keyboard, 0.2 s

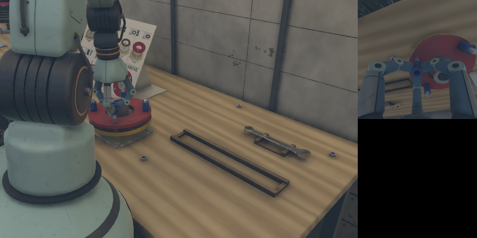R -182 421 830, 0 100 -1, 4 1 100, 17, tips 0 -18 132, 14 7 132, -14 7 132. Base. Camera 544, 0 48 88, 100 0 0

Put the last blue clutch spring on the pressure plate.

> f15 x15
